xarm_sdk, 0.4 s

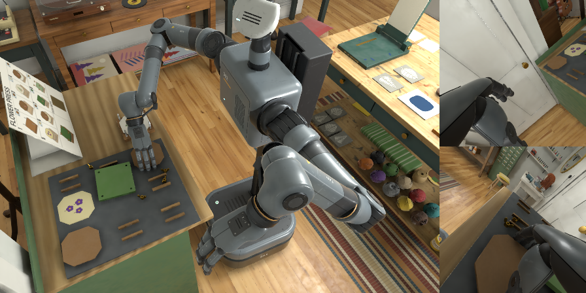R 448 -99 21, 5 1 -100, 5 100 2, 96, tips 17 -22 117, 30 110 121, 6 112 122, -18 109 120. L 371 480 367, 0 0 -100, -100 0 0, 96, tips 17 13 122, 29 -106 123, 6 -107 125, -18 -107 121. Base. Camera 495 723 1046, -25 -57 -78, -92 40 0
right.set_servo_cartesian([447.7, -98.7, 21.3, 179.0, 3.1, 177.1])
right.set_gripper_position(850)
right.move_thumb(16.9, -21.7, 117.3)
right.move_index(29.5, 110.0, 121.2)
right.move_middle(5.6, 111.6, 122.1)
right.move_ring(-18.2, 109.0, 119.9)
left.set_servo_cartesian([370.7, 479.6, 367.4, -180.0, 0.0, -90.0])
left.set_gripper_position(850)
left.move_thumb(16.9, 12.7, 121.9)
left.move_index(29.1, -106.0, 123.5)
left.move_middle(5.6, -106.9, 124.6)
left.move_ring(-18.0, -107.0, 121.0)
base.move(0.0, 0.0, 0.0)

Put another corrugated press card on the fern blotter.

right.set_servo_cartesian([447.8, -98.8, 48.6, 179.1, 3.0, 177.1])
right.move_thumb(16.7, -19.5, 118.1)
right.move_index(29.6, 107.0, 122.3)
right.move_middle(5.6, 110.9, 122.4)
right.move_ring(-18.2, 108.4, 119.8)
left.set_servo_cartesian([370.8, 479.7, 367.2, -180.0, 0.0, -90.0])
